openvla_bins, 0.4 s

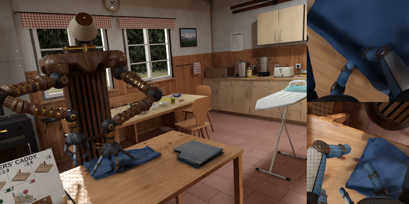R -495 366 1475, 10 98 19, 97 -14 19, 50, tips 0 -35 179, 146 0 158, 0 35 179, -146 0 157. L -246 420 1400, 9 98 19, -56 -11 82, 14, tips 0 16 179, 142 0 161, 0 -18 179, -145 0 158. Base. Camera 1481, -10 -98 -20

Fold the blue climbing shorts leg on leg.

128 128 128 128 128 128 65 128 128 128 128 128 128 128 128 128 128 128 128 129 128 126 128 128 128 0 128 122 128 128 128 128 128 134 128 128 128 128 128 128 128
